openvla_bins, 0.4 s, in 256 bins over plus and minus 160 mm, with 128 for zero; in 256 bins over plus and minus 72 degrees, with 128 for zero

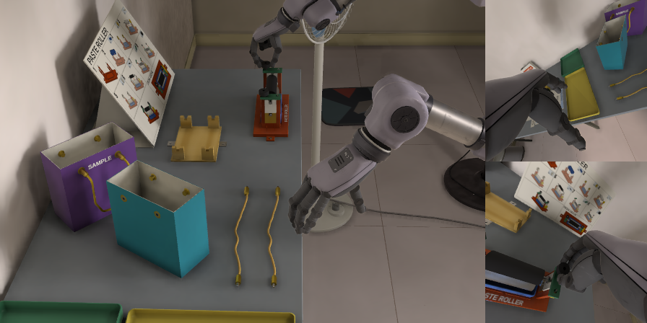R 68 -285 1995, 3 82 57, -97 -12 22, 18, tips 15 30 124, 22 64 125, 5 61 125, -12 43 56, -28 40 51. L 147 87 1187, 3 82 57, 98 -14 14, 96, tips 15 12 123, 26 -105 124, 5 -106 125, -16 -106 122, -40 -102 103. Base. Camera 1041, -3 -82 -57

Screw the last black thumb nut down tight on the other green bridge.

128 129 128 128 138 135 7 128 128 128 128 128 128 128 128 128 128 128 128 128 128 128 128 128 128 128 128 128 255 128 128 128 128 128 128 128 128 128 128 128 128 128 128 128 128 128 128
